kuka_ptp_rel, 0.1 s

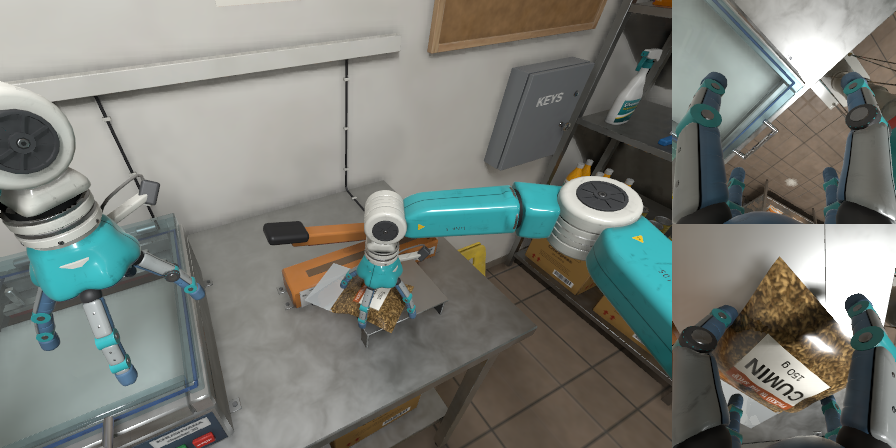R joints 91 43 -83 86 -82 81 114, 510 -147 92, -1 1 -100, -58 81 1, 114, tips 0 -62 124, 76 0 121, 0 65 124, -76 0 121. L joints 114 61 -77 88 -62 105 -35, 450 220 344, 0 0 -100, 0 -100 0, 126, tips 0 73 123, 73 0 123, 0 -73 123, -73 0 123. Torso joints 426. Camera 157 98 654, 70 -31 -65, -42 -91 -2

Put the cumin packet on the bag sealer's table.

R: PTP_REL {A1 -0.14, A2 0.90, A3 -0.15, A4 0.39, A5 0.09, A6 -0.17, A7 3.71}
R: GRIP(99.0)
